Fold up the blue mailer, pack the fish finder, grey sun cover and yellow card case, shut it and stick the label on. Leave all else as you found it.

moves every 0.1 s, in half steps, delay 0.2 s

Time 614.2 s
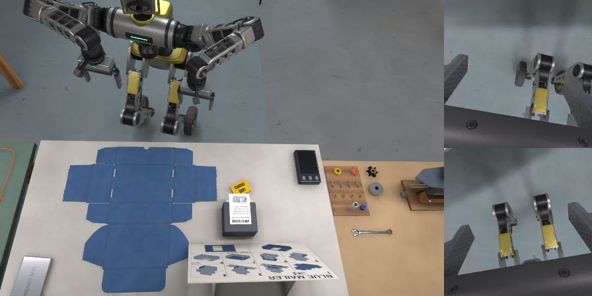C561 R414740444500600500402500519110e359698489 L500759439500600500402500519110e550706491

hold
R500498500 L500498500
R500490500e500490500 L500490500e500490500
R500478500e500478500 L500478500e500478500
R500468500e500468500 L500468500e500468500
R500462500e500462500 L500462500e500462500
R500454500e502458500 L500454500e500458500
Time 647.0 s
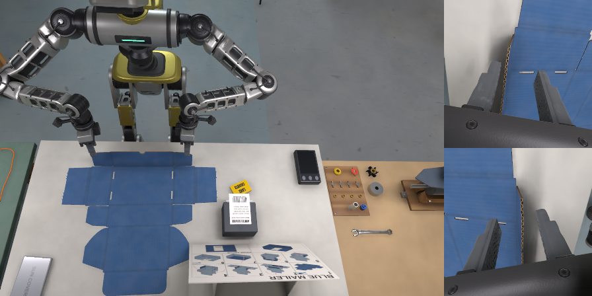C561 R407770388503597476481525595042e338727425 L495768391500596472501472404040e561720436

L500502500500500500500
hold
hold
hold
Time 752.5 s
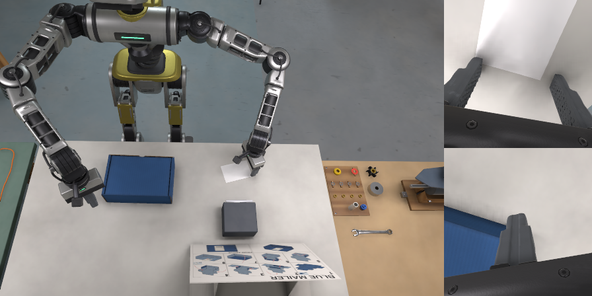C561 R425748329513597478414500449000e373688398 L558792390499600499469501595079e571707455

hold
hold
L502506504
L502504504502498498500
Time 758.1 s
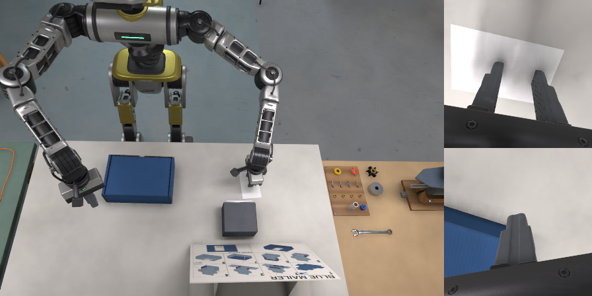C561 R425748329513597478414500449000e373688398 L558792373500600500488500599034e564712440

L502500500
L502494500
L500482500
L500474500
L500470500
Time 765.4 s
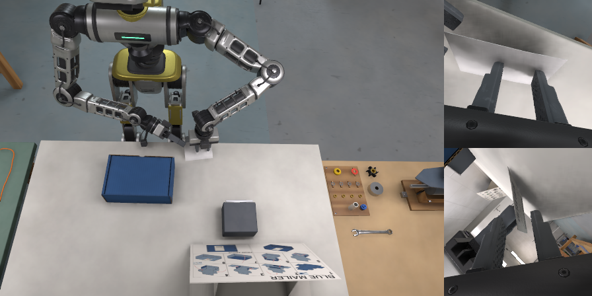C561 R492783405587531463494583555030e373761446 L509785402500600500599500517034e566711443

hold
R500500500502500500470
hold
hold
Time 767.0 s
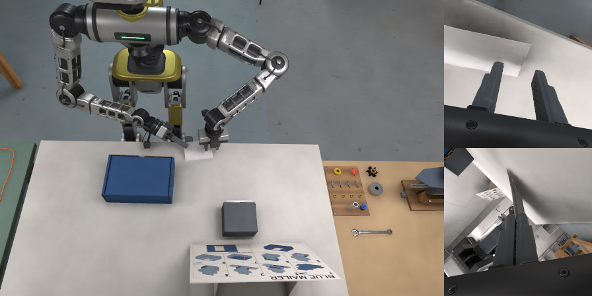C561 R494784404588531463494583556000e377762444 L519783403500600500599500517034e569707449

L542494505
L526496503
hold
hold
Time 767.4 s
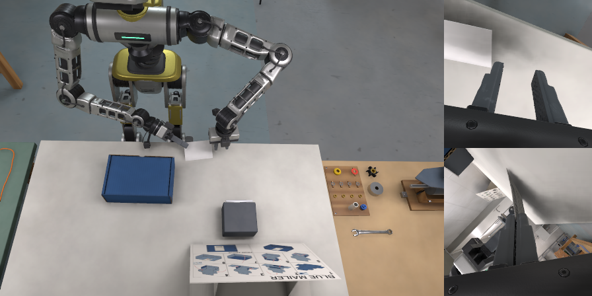C561 R494784404588531463494583556000e377762444 L529782404500600500599500517034e572704456

hold
R498478502 L506482498
R496456504498500500500 L512462496
R492448502492500504500 L514454496
R486450500484498507500e485486477 L514456496500500500466
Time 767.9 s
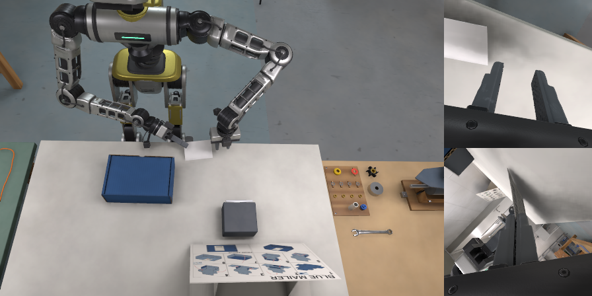C561 R494782405588531463494583556000e376761444 L530780403500600500599500517034e573703457

R480450497467494515500e477480467 L510458490500498500500
R474448495451490522500 L507460484500492500500
R470448495443488526500 L501466478502476504500
R468450493443488526500 L495472474502462506500
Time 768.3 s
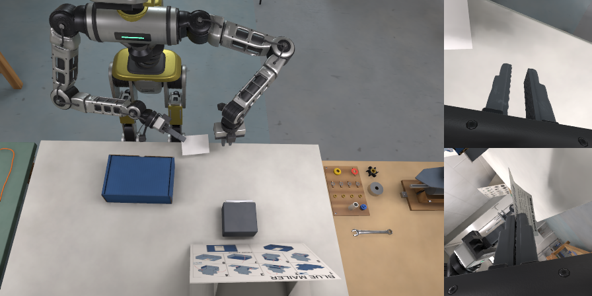C561 R491771405586531460487589543000e372759439 L533770402500600500598500517001e574700460

R468450493443490526500e473466459 L491478470500454506500
R468450493443490526500e473462457 L487480468500452506500
R470452493443490528500e475458459 L485480465502452506500
R470456493445490530500e479454459 L485480463502452506500
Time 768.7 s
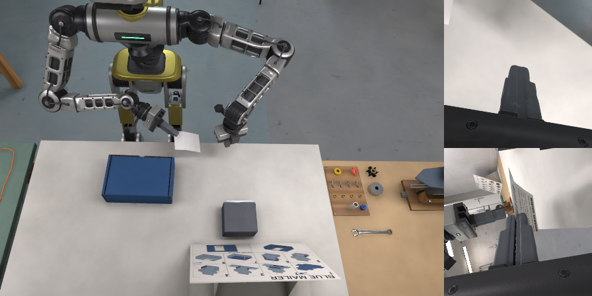C561 R484759403584530454466594500000e366752431 L532763397496600500591503542000e573700457

R468460493447490532500e479452461 L485482463502454506500
R466462493447492532500e479452463 L485482463500454506500
R466462491445492532500 L485482463500452506500
R468462491445490534500 L483482463500452508500
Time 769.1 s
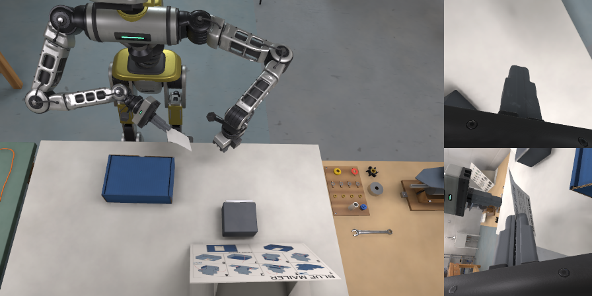C561 R476749402581528448448575459000e361742422 L528759389492600499569506572000e571700450

R466468493447492534500 L481482465502454508500
R466476493449492534500e479452479 L479484467502454506500
R466484493449492536500e483452481 L473484465500452506500e485496471
R468490491449494538500e485458483 L467482463500452506500e485494467
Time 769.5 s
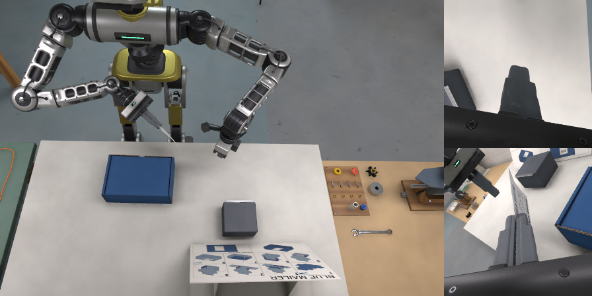C561 R469741400577525442437536431000e356731416 L525755381487599496539509592000e569701445

R468494493451494538500e486462490 L457482461502454506500
R468496491451494540500e486464492 L449482458502454506500
R470498489451494540500e486468494 L443482458500452506500
R470502487451494538500e486470498 L439486462500452506500
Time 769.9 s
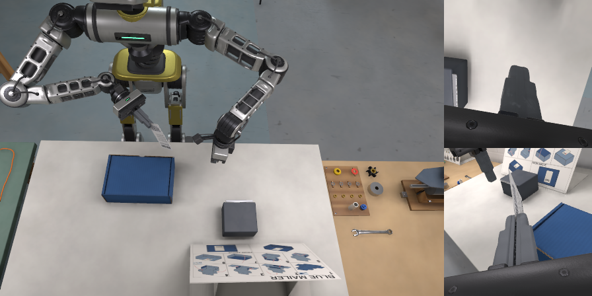C561 R461739399574523436438487423000e352721412 L517751373485598492503509600000e565701437

R467508479453494540500e482464499 L439486462500452506500
R463518467455496545500 L439486462500452508500
R463524459455498545500 L439486462502452508500
R465526457455496545500 L439486464502452506500
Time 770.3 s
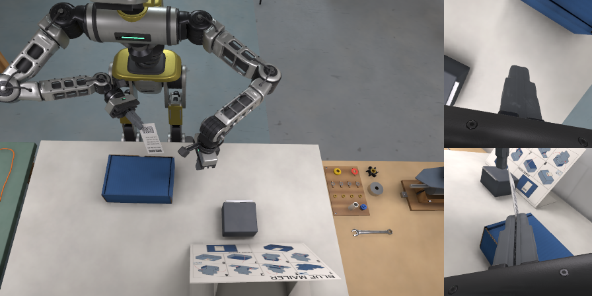C561 R454739395570521432452442434000e348714412 L504748364484598487466507594000e558701427

R465528457455496545500e492474500 L439490468500454506500
R467530457457496543500 L437496474500456506500
R475534459465498537500 L433504482500462506500
R481538461475500527500e494520510 L428512490500468506500
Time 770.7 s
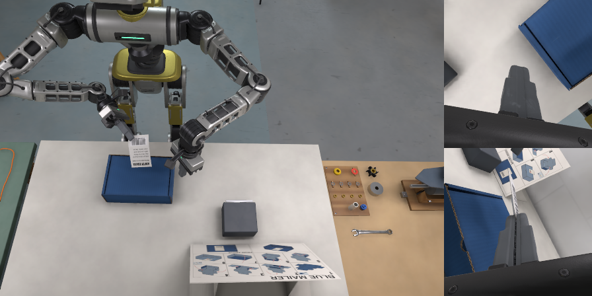C561 R446745386565519426480411460000e345708412 L490745356485597482435504576000e548701417

R491544466486500514500e498532510 L428518494500470504500
R495546472e506524502 L434518498500472504500
R501530484 L460512501500482502500
L488504500
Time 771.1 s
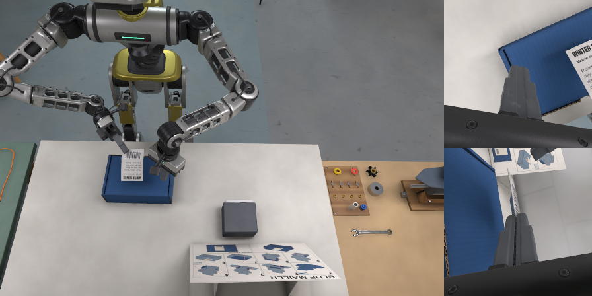C561 R442753377562517423500402479000e345710413 L475747353487597478417501556000e538703410

hold
hold
R498520498500502500500
R498538496500504500500 L496502502
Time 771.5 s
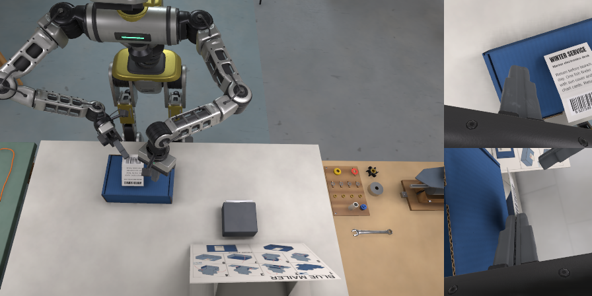C561 R442757375562516423500402479000e346712413 L470749353488597477413500549000e534704408

R498540498 L468516503
R498534500500502500500 L438532506
R498528502 L424538508
R500522504 L426538508
